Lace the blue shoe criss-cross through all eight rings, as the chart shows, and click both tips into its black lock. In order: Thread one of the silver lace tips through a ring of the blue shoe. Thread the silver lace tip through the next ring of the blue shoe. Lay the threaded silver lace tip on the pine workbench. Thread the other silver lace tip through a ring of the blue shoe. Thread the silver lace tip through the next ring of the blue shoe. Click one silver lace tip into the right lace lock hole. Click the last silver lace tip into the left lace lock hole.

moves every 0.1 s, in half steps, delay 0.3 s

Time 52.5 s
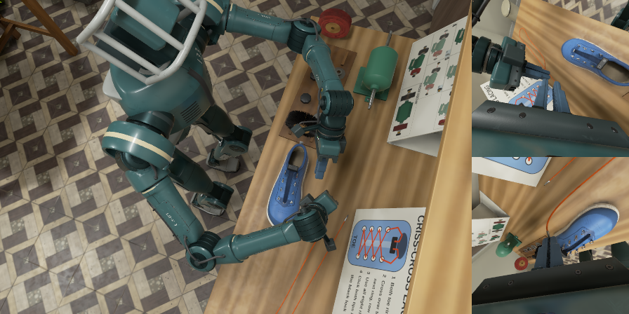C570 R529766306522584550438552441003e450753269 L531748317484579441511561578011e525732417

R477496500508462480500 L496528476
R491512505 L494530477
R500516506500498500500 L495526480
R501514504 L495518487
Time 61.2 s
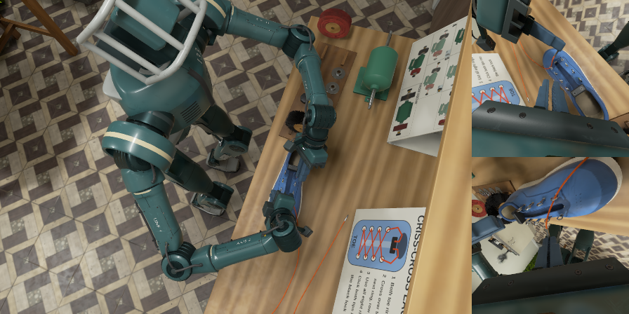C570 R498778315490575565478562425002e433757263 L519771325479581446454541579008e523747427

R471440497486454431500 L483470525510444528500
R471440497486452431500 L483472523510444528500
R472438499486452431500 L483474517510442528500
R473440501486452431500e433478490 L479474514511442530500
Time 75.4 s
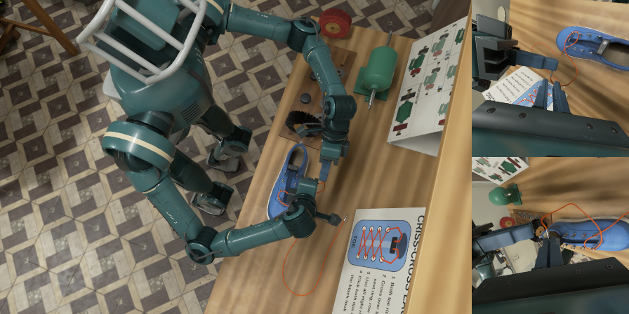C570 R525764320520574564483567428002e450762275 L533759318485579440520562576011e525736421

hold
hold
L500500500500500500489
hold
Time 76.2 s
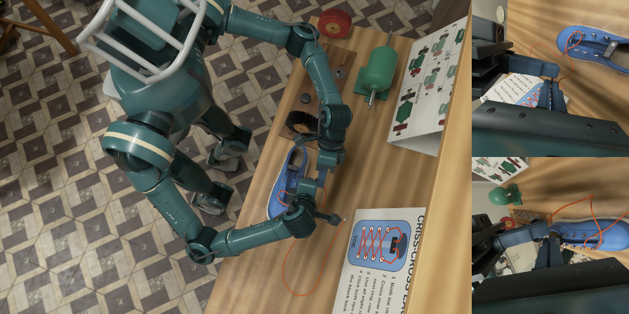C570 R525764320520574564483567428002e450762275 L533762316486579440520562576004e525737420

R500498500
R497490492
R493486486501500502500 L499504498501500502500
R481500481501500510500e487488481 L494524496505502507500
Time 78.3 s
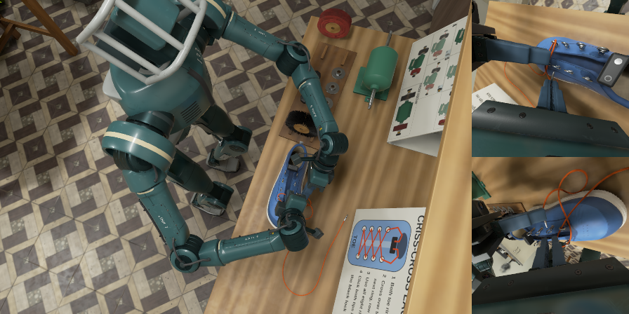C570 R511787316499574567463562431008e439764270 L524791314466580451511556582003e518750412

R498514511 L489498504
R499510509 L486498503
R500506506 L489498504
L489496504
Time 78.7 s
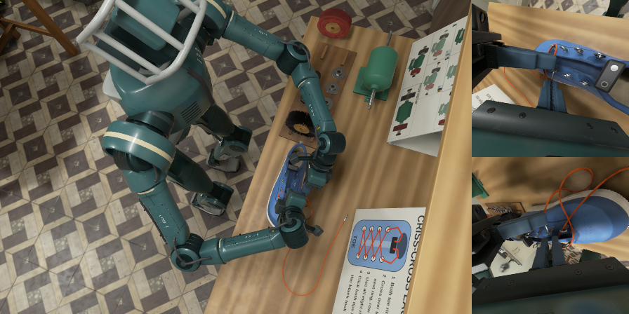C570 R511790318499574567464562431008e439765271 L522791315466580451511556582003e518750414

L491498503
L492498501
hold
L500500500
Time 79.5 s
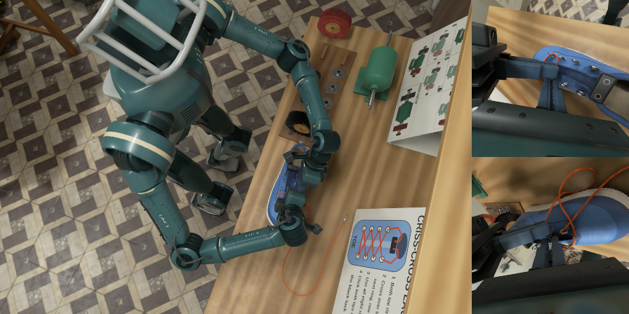C570 R511791319499574567464562431005e439765271 L519791316466580451511556582003e519751415

L500500500498500501510
L500500500498500501506
hold
hold
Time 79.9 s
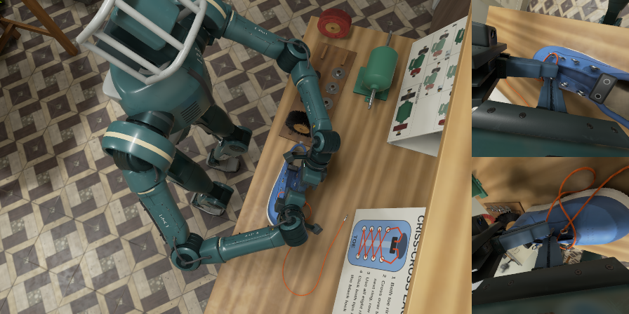C570 R511791319499574567464562431002e439765271 L519791316466580450511556582007e519751415

L500498500
L504492505
L510486509
L517476513
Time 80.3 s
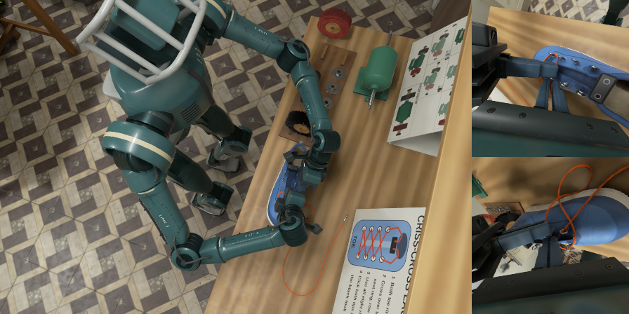C570 R511791319499574567464562431002e439765271 L519791316466580450511556582008e519751415

L523470517
L515480512
L504494505
L500500500
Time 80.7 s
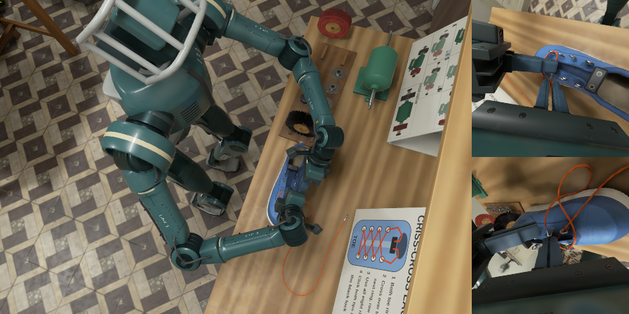C570 R511791319499574567464563431002e439765271 L522786318466579450511556582008e520749418

hold
R500500500501500502500
R500498500503500508500 L503496503
R498494501505500513500 L505490507
R494490502508500523500 L508482510
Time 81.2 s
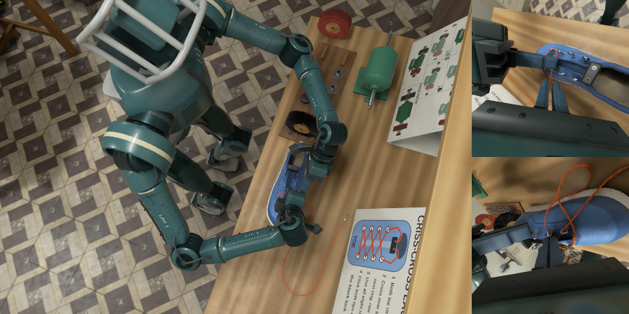C570 R511791319499574567464562431002e439765271 L523785319466580450511556582008e520748418

R491488503508500529500 L508478512
R491484503509502531500 L509478514
R489482504508504529500e517482494 L508478516501498502500
R487480505505506520500e502482487 L504478518503492503500
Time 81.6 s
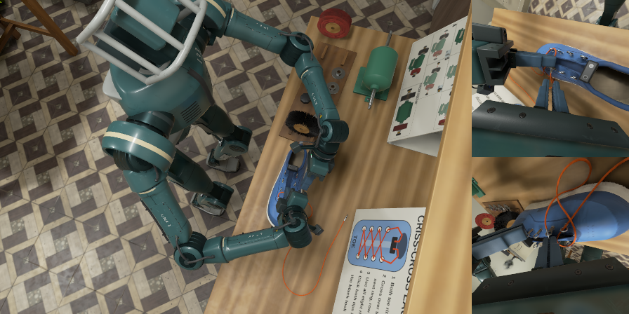C570 R510789319489570570456560433002e443764273 L524782321466580450511556582008e522747420

R481480507 L500476517505484507500
R472472510500498494500 L496476518507470514500
R465460510497488480500 L493476522509456520500e504506535
R462444507496472457500 L488474525512448523500
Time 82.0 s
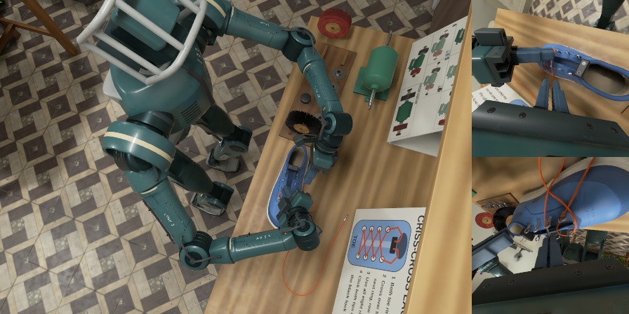C570 R507785320480564574443554437002e444762271 L525777324466580450507555583008e523745424

R459432504493460439500 L486474526512448523500
R458426502493454431500 L487474524512448523500
R460426501495452430500 L487474524510448524500
R463430502494454434500 L488474525510448524500
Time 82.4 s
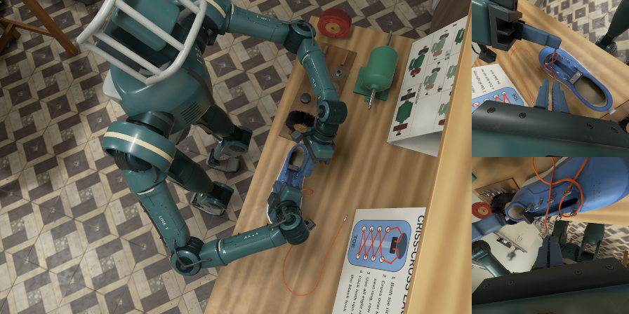C570 R500775322485570569467563429002e438759266 L523772329472579446471547583008e524745432

R467436503493456439500 L486476526512448523500
R475446502495460444500 L485476524512448523500
R482452502497466448500 L485476524513448525500
R482456504496468451500 L484476522513448525500
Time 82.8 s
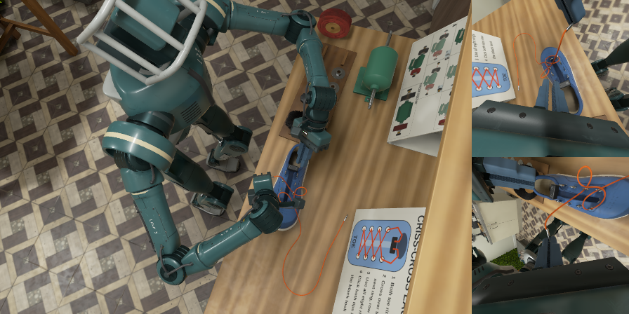C570 R491759322501578563526560425002e431754261 L520766335480579443434532568008e525744438

R482456504496466453500e487502498 L483476519510448524500
R484456503496466453500e490506501 L480478515511448526500
R484456503496468451500 L477480512512448528500
R482454504496468451500 L475480509511450532500
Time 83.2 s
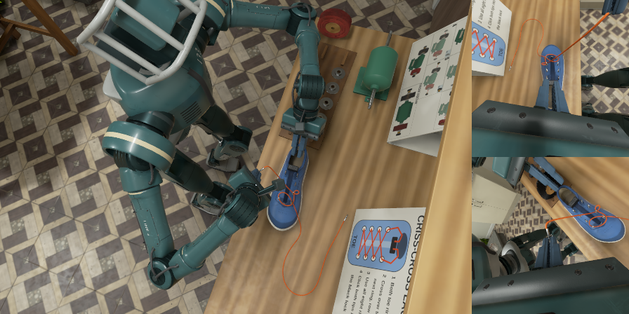C570 R487749323516577562566539436002e427753259 L517761340487582444408512538008e525741442

R485460505494464451500 L474480505511452537500
R501492504487454450500 L473480501509452539500
R518526502478444448500 L470482500508452542500
R526540502473440448500 L469482496508452542500
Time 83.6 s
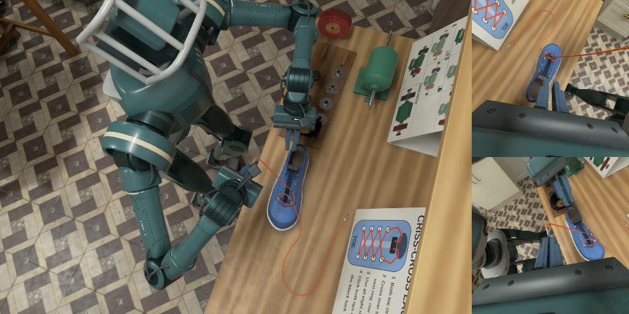C570 R483739324527571565589507455002e425754260 L512756342489584447401488501008e526739440

R528542501471440449500 L468482494507452540505
R526542502471440447500e500508506 L466482493509452539500
R526542502473438446500e494504502 L466482493509454539500
R527542499473438446500e501514510 L469484490507454540500
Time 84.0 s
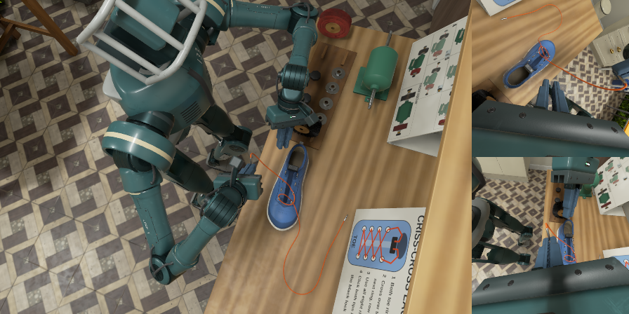C570 R487744324527570566594467497002e428761264 L505752342483583447415460465008e526739437

R527542499473440446500 L471488489507454540500
R526542502474444450500 L472496486507460533500
R522538503477452457500 L473506482505468526500
R514532504486470473500 L476524474503482516503
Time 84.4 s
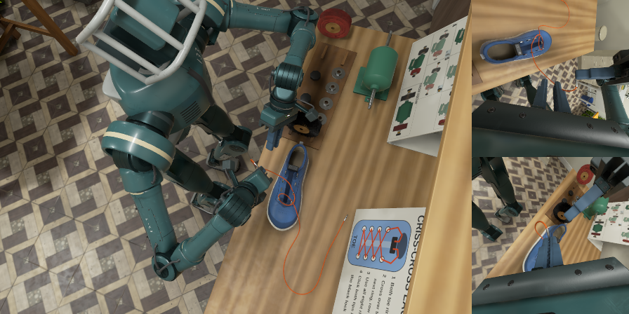C570 R493753325526573563564438545002e428763266 L498749340477580445448442437013e526740434

R506526504 L481536469
R503520503 L486534471500500500495
R503512503 L489528481
R501506502 L495516491
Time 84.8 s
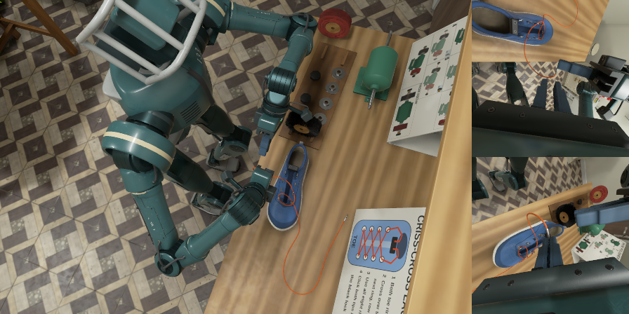C570 R497761325527574562530433568002e427766268 L493752336475579444471438427016e524744430

hold
R500500500
hold
hold
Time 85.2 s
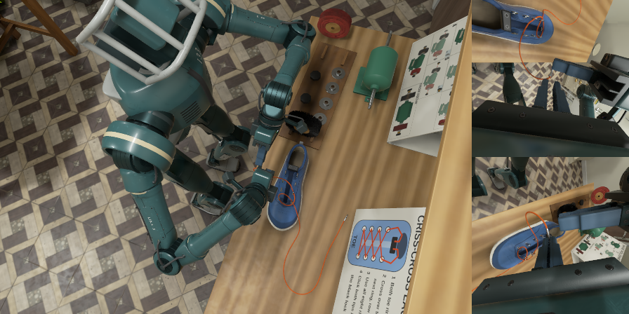C570 R497763326527574562530433568002e427767269 L491756332475579444471438427011e523745428

hold
hold
hold
hold
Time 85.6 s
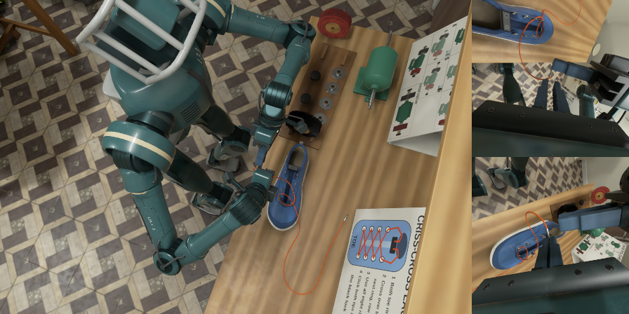C570 R497763326527574562530433568002e427767269 L491756332475579444471438427011e523745428

hold
hold
hold
hold
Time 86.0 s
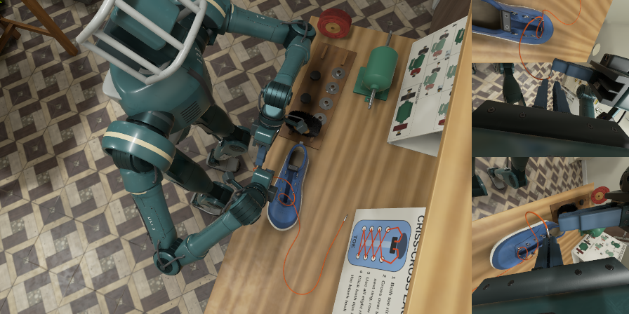C570 R497763326527574562530433568002e427767269 L491756332475579444471438427011e523745428

hold
hold
hold
hold
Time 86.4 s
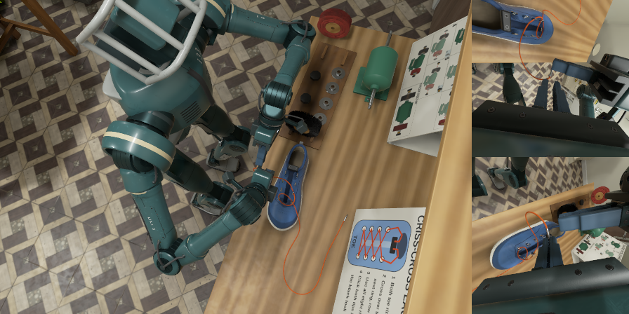C570 R497763326527574562530433568002e427767269 L491756332475579444471438427011e523745428

hold
hold
hold
hold
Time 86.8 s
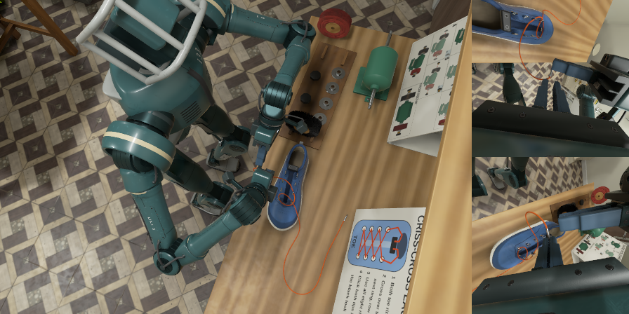C570 R497763326527574562530433568002e427767269 L491756332475579444471438427011e523745428

hold
hold
hold
hold
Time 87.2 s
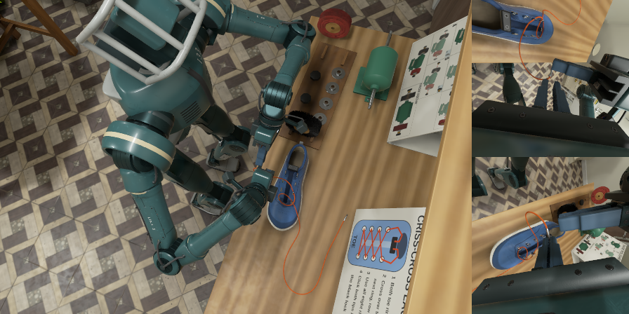C570 R497763326527574562530433568002e427767269 L491756332475579444471438427011e523745428

hold
hold
hold
L500516489499504498500
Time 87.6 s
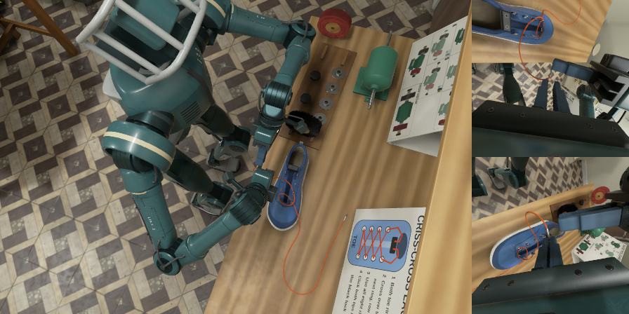C570 R497763326527574562530433568002e427767269 L491756332475579444471438427011e523745428

L500530481499506496500
L496528482499504496500
L496518489499502498500
L498510494
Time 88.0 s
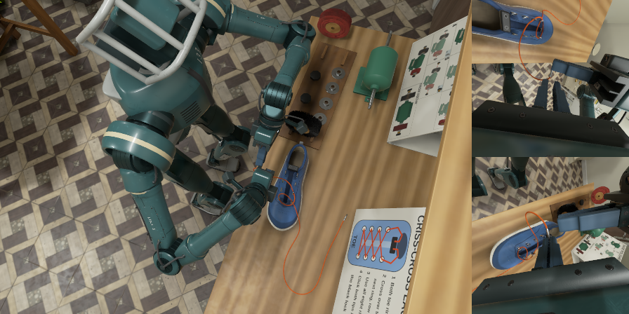C570 R497763326527574561530433568002e427767269 L491759330474579444469438428011e523747427

L499504498
hold
L500498500500500500489
hold
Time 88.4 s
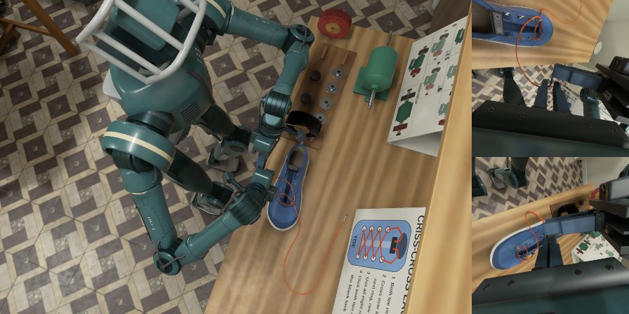C570 R497763326527574562530433568002e427767269 L490762328475579444467438428011e522748426

L500500500
hold
hold
hold
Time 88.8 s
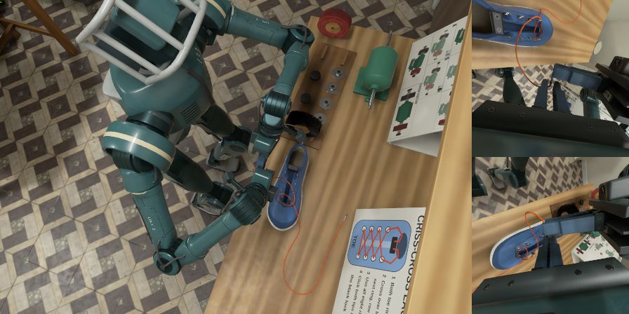C570 R497763326527574562530433568002e427767269 L490762328475579444467438428011e522748426

hold
hold
R500500500498500501510
R500500500498500501507
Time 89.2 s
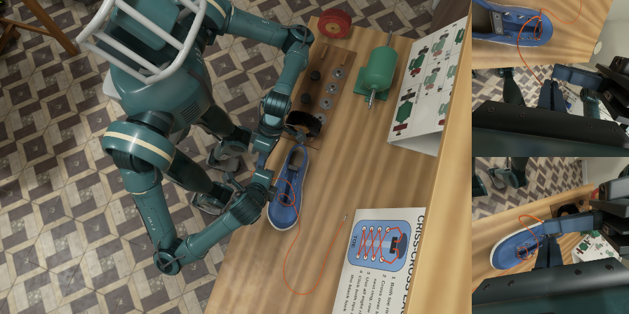C570 R497763326527574562530433568002e427767269 L490762328475579444467438429003e522748426

hold
hold
R499498498
R495492493
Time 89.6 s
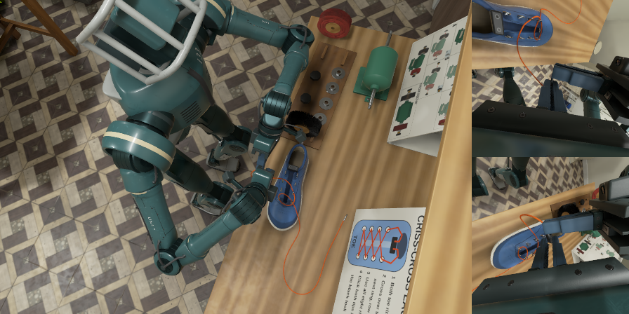C570 R497763326527575561530434568008e427767269 L490762328475579444467438428003e522748426

R495488487499500498500 L500504500
R505498483497502492500 L505522502497500492500
R520516485494502487500 L511542507495502485500
R536542487488502483500 L515562512493502479500
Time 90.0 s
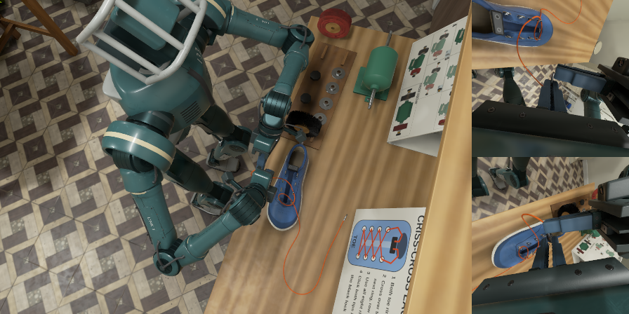C570 R497762324527575561530434568008e427766268 L490762328475579444467438429003e522748426

R546560492485504480500 L517574513493502475500
R542562498488504483500e488528521 L520570508495502479500
R530558502491502486500 L518560504495500487500
R518552504 L520550502498500494500
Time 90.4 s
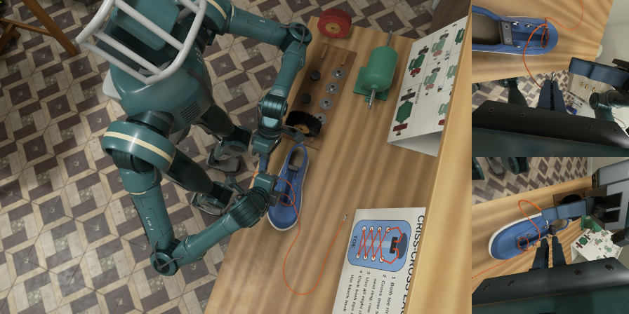C570 R504770322537575554524436573008e424768269 L493775330486579441457441432003e520753432

R511546507 L520542502
R506536506 L515534499
R504524505 L510524499
R501512502
